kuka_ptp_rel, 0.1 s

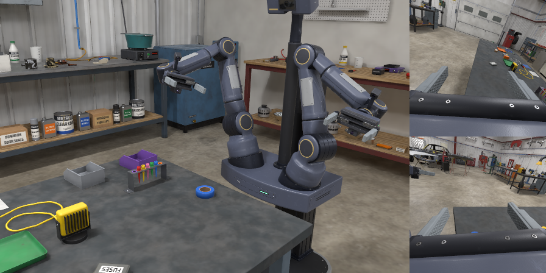R joints 9 -1 -2 104 68 79 59, 414 -132 318, 27 96 -7, 93 -24 27, 110. L joints 78 -38 -13 137 81 81 73, 254 390 256, 99 9 -7, 10 -97 21, 110. Torso joints 352. Base. Camera 1261 864 561, -65 -69 -31, -74 68 2

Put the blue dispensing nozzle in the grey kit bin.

R: PTP_REL {A1 0.04, A2 -0.02, A3 -0.04, A4 0.01, A5 0.01, A6 0.08, A7 -0.03}
L: PTP_REL {A1 0.02, A2 -0.10, A3 -0.03, A4 0.03, A5 -0.04, A6 0.03, A7 0.05}
SET_base({forward 7.1, left -16.9, turn_left 2.10})
